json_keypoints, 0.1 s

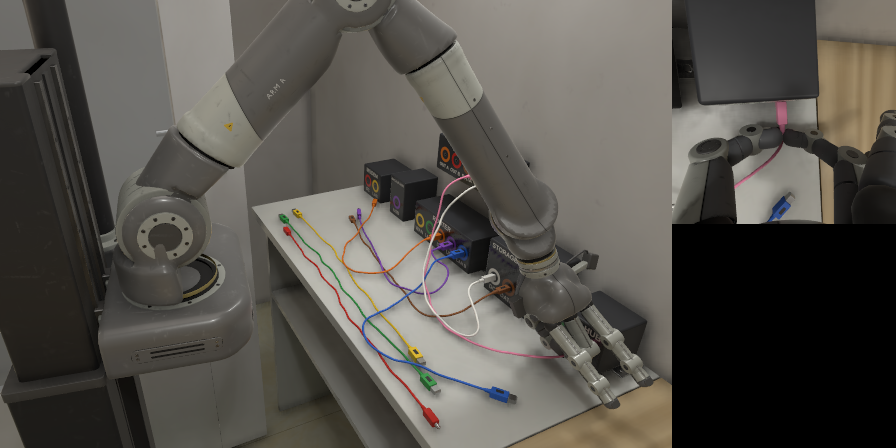R 665 -140 39, 35 -21 -91, 6 -97 24, 0, tips 0 -14 156, 30 122 159, 0 8 157, -30 122 159. Camera 123 -699 648, 22 85 -47, 97 -25 0
{"arm": {"points": [623.2, -115.0, 148.5, 664.4, -130.4, 36.4, 665.5, -149.8, 41.3], "thumb": [0.0, -13.8, 156.3], "index": [30.3, 122.4, 159.0], "middle": [0.0, 8.5, 157.2], "ring": [-30.3, 122.2, 159.1]}}

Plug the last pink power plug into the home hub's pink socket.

{"arm": {"points": [627.0, -114.4, 148.3, 668.3, -129.8, 36.3, 669.5, -149.2, 41.2], "thumb": [0.0, -8.8, 154.3], "index": [30.3, 115.3, 165.1], "middle": [0.0, 1.5, 154.2], "ring": [-30.3, 114.2, 165.1]}}
